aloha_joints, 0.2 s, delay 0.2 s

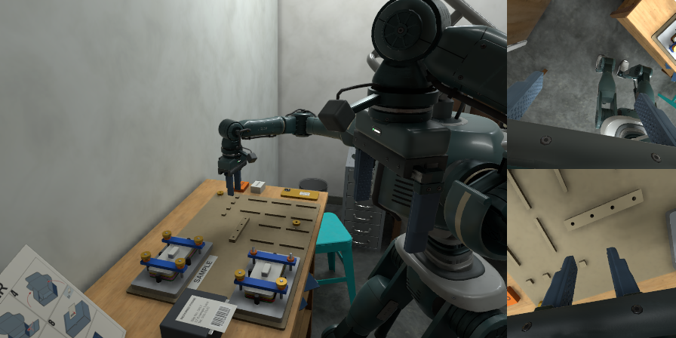R joints 69 70 -64 99 -96 97 64, 442 -398 148, 0 0 -100, 61 80 0, 37. L joints 151 60 -111 104 -52 115 -133, 331 301 435, 0 0 -100, 0 -100 0, 110. Torso joints 404. Base. Camera 549 628 649, -16 -91 -39, -98 18 -3
[2.644, 1.044, -1.930, 1.819, -0.905, 2.001, -2.314, 1.00, 1.204, 1.224, -1.124, 1.727, -1.677, 1.690, 1.120, 0.34, 0.404, 0.000, 0.000, 0.000]

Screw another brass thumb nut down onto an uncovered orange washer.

[2.644, 1.044, -1.930, 1.819, -0.905, 2.001, -2.314, 1.00, 1.229, 1.257, -1.100, 1.433, -1.701, 1.700, 0.649, 0.34, 0.404, 0.000, 0.000, 0.000]
